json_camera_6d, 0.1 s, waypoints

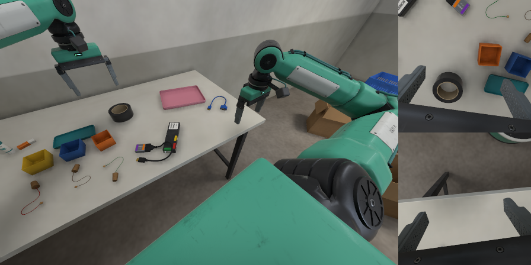R 192 -71 539, 0 68 73, -81 43 -40, 110. L -355 -162 478, 0 69 73, -81 43 -40, 110. Camera 513, 0 -68 -73
{"right": {"position": [0.192, -0.071, 0.539], "rotation": [0.590, 0.589, -0.552, -0.807, 0.430, -0.404], "gripper": 0.110}, "left": {"position": [-0.355, -0.162, 0.478], "rotation": [0.590, 0.588, -0.553, -0.807, 0.429, -0.405], "gripper": 0.110}}

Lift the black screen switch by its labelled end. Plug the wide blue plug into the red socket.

{"right": {"position": [0.193, -0.062, 0.547], "rotation": [0.590, 0.590, -0.552, -0.808, 0.430, -0.403], "gripper": 0.110}, "left": {"position": [-0.354, -0.155, 0.486], "rotation": [0.591, 0.589, -0.551, -0.807, 0.431, -0.404], "gripper": 0.110}}
